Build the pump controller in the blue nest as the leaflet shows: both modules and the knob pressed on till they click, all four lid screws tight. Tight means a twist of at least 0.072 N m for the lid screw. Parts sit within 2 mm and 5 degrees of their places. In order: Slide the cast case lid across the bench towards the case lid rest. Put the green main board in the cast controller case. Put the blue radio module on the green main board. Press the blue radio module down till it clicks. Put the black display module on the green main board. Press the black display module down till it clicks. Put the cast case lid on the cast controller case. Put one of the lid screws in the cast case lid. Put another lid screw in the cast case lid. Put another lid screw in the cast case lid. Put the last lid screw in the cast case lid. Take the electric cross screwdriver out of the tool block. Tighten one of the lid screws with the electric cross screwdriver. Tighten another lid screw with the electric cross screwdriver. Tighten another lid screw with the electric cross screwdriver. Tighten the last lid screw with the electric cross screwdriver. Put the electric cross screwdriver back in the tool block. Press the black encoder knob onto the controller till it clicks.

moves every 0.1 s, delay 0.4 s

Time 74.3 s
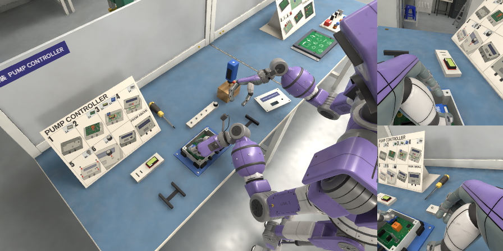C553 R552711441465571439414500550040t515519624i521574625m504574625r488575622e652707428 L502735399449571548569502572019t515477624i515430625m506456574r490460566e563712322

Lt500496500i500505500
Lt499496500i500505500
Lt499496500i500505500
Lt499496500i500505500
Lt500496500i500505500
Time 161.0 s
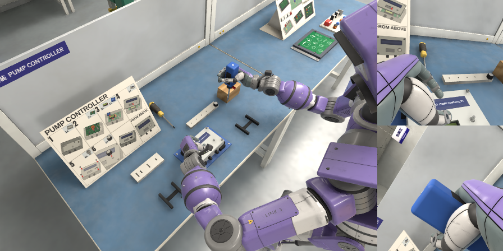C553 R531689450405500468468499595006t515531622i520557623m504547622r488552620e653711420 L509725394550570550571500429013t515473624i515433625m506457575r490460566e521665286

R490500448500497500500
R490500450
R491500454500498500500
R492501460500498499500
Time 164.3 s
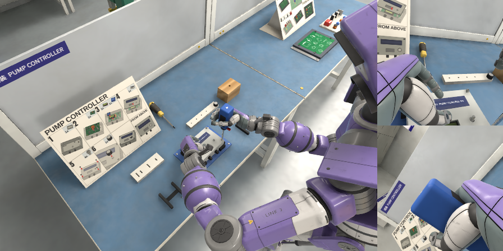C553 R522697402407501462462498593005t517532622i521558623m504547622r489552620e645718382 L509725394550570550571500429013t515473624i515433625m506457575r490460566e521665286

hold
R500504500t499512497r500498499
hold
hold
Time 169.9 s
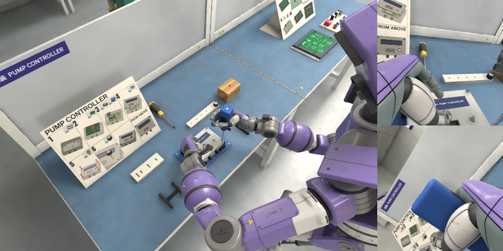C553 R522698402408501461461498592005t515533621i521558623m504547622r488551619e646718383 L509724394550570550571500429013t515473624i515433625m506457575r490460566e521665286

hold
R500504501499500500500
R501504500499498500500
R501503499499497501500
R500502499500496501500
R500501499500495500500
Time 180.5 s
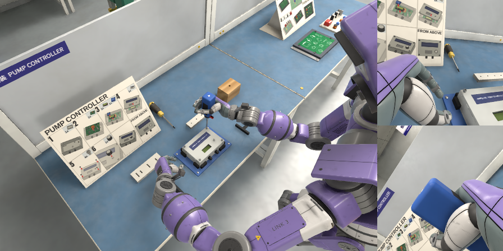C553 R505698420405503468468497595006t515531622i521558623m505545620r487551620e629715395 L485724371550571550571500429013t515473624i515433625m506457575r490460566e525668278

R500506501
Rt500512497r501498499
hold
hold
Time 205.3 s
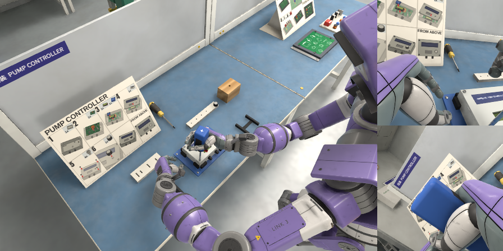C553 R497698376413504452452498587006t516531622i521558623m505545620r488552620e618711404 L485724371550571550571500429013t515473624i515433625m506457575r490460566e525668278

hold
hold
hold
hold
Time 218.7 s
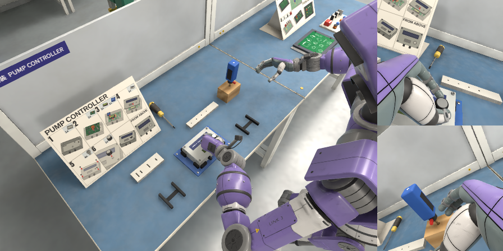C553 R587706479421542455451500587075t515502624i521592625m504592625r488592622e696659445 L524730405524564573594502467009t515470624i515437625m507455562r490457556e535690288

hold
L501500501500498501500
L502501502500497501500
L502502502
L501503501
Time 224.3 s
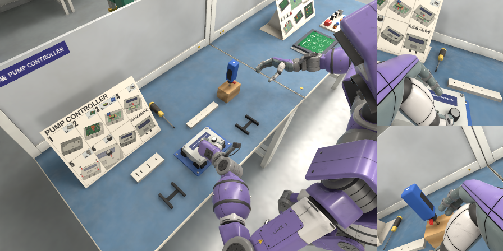C553 R587706479421542455451500587075t515502624i521592625m504592625r488592622e696659445 L520721390530565570591502459022t516479624i515428625m506457574r490460566e531675273

L492491476500505499500
L496495484500505499500
L497495487
L497495491500503500500
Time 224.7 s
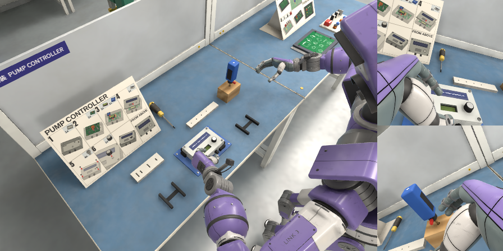C553 R588706479421542455451500587075t515502624i521592625m504592625r488592622e696659445 L516714373540565565585500448022t516479624i515428625m506457574r490460566e532656261

L499498493
L497497492
L498499494
L499500498
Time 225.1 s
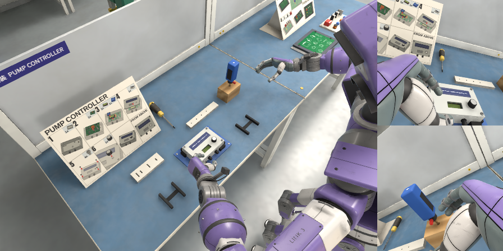C553 R587706479421542455451500587075t515502624i521592625m504592625r488592622e696659445 L515712366543564563582500443022t516479624i515428625m506457574r490460566e531646259

hold
hold
hold
hold
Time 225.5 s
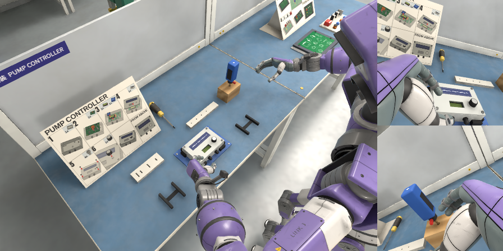C553 R588706479421542455451500587075t515502624i521592625m504592625r488592622e696659445 L514711364544564563582500443022t516479624i515428625m506457574r490460566e530641260

hold
hold
hold
hold
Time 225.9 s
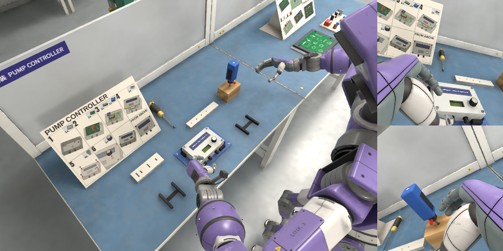C553 R587706480421542455451500587075t515502624i521592625m504592625r488592622e696659445 L514711364544564563582500443022t516479624i515428625m506457574r490460566e530641260

hold
hold
hold
hold
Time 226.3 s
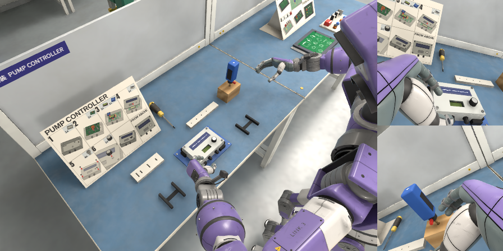C553 R587706480421542455451500587075t515502624i521592625m504592625r488592622e696659445 L514711364544564563582500443022t516479624i515428625m506457574r490460566e530641260

done
